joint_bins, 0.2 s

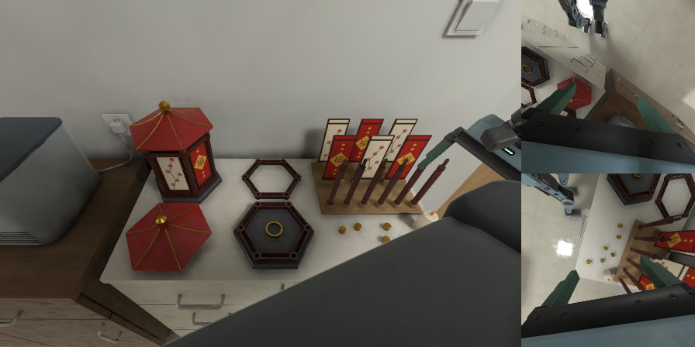R joints 43 137 -47 134 -53 50 -99, 229 -464 259, 17 14 -98, 97 15 19, 110. L joints 124 56 -75 132 -56 105 -97, 270 226 371, 0 0 -100, 0 100 0, 110. Torso joints 501. Base. Head -23 46. Camera 110 -31 578, 64 -27 -72, -39 -92 0

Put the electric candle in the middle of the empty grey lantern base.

132 129 119 130 111 138 116 255 128 128 128 128 128 128 128 255 128 128 128 128 128 128
